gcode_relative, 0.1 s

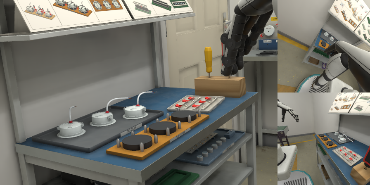R 118 415 244, 0 0 -100, 100 0 0, 136, tips 21 -15 175, 30 148 177, 6 149 178, -18 150 173, -40 147 146. Base. Camera -215 1051 372, 71 -67 -22, -69 -71 -9

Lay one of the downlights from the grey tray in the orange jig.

G91 G1 X-1.8 Y-0.2 Z0.0
M100 (base) 1.8 22.0 -0.1
